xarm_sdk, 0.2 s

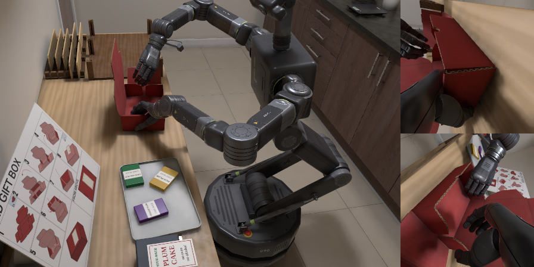R 560 -123 91, 51 -1 -86, 2 100 0, 42, tips 15 18 125, 21 75 126, 4 75 125, -12 75 121, -28 77 109. L 581 99 19, 68 4 -74, 1 100 7, 6, tips 13 -38 123, 21 -60 123, 4 -58 125, -12 -58 122, -28 -61 109. Base. Camera 559 1152 853, -16 -76 -63, -99 14 7
right.set_servo_cartesian([559.9, -123.0, 90.6, -180.0, 30.4, 178.9])
right.set_gripper_position(373)
right.move_thumb(15.4, 17.7, 124.7)
right.move_index(21.0, 74.8, 125.7)
right.move_middle(3.9, 74.9, 125.5)
right.move_ring(-12.5, 75.3, 121.5)
right.move_little(-27.8, 77.4, 109.2)
left.set_servo_cartesian([581.5, 99.1, 19.4, 174.7, 42.3, 175.8])
left.set_gripper_position(53)
left.move_thumb(13.0, -38.2, 123.3)
left.move_index(20.5, -60.4, 123.3)
left.move_middle(4.1, -58.0, 125.0)
left.move_ring(-12.5, -58.3, 121.5)
left.move_little(-27.8, -61.1, 108.9)
base.move(0.0, 0.0, 0.0)

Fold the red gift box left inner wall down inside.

right.set_servo_cartesian([557.2, -142.3, 114.8, -180.2, 20.0, 179.3])
right.set_gripper_position(369)
right.move_thumb(15.4, 18.5, 124.7)
right.move_index(21.0, 74.9, 125.7)
right.move_middle(3.9, 75.0, 125.4)
right.move_ring(-12.4, 74.6, 121.4)
right.move_little(-27.8, 77.6, 109.2)
left.set_servo_cartesian([581.3, 99.4, 12.1, 174.4, 41.8, 175.6])
left.set_gripper_position(0)
left.move_thumb(16.5, -49.3, 119.5)
left.move_index(20.9, -60.4, 123.2)
left.move_middle(4.4, -54.0, 123.7)
left.move_ring(-12.4, -57.5, 121.3)
left.move_little(-27.9, -61.1, 108.9)
base.move(0.1, -0.1, 0.0)
